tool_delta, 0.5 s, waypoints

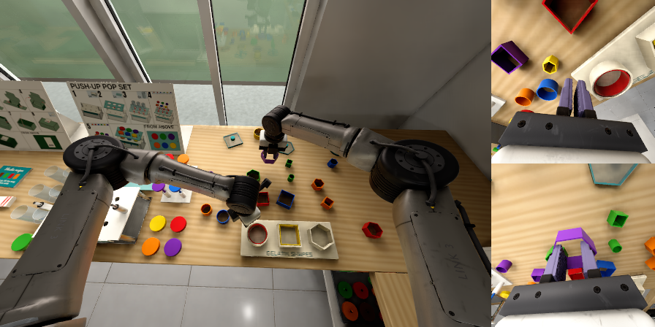R 98 531 391, 0 100 0, 100 0 -9, 27. L -5 553 153, 0 100 0, 57 0 -82, 7. Base. Camera 628, 0 84 54, 100 0 0

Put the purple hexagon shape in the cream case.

R500500500500500500504 L500500500500500500501 B500500465
